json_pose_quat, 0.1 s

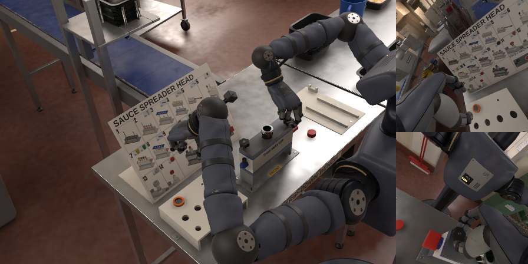R 376 -19 164, 1 -1 -100, -98 18 -1, 25, tips 13 25 124, 25 65 126, 6 65 125, -10 40 62, -21 40 55. L 461 340 248, 0 0 -100, -100 -8 0, 44, tips 15 -17 124, 24 -76 125, 6 -76 125, -10 -40 66, -22 -39 59. Base. Camera -195 908 1070, 55 -51 -66, -73 -68 -9
{"right": {"position": [0.376, -0.019, 0.164], "rotation": [0.001, -0.641, 0.768, -0.005], "gripper": 0.025, "thumb": [0.013, 0.025, 0.124], "index": [0.025, 0.065, 0.126], "middle": [0.006, 0.065, 0.125], "ring": [-0.010, 0.040, 0.062], "little": [-0.021, 0.040, 0.055]}, "left": {"position": [0.461, 0.340, 0.248], "rotation": [0.001, 0.735, -0.678, 0.000], "gripper": 0.044, "thumb": [0.015, -0.017, 0.124], "index": [0.024, -0.076, 0.125], "middle": [0.006, -0.076, 0.125], "ring": [-0.010, -0.040, 0.066], "little": [-0.022, -0.039, 0.059]}, "base": [0.000, 0.000, 0.000]}

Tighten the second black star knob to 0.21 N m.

{"right": {"position": [0.376, -0.020, 0.164], "rotation": [0.001, -0.440, 0.898, -0.001], "gripper": 0.009, "thumb": [0.018, 0.050, 0.116], "index": [0.022, 0.052, 0.122], "middle": [0.006, 0.055, 0.121], "ring": [-0.010, 0.040, 0.059], "little": [-0.021, 0.039, 0.054]}, "left": {"position": [0.462, 0.340, 0.248], "rotation": [0.000, 0.735, -0.678, 0.000], "gripper": 0.045, "little": [-0.021, -0.039, 0.059]}}
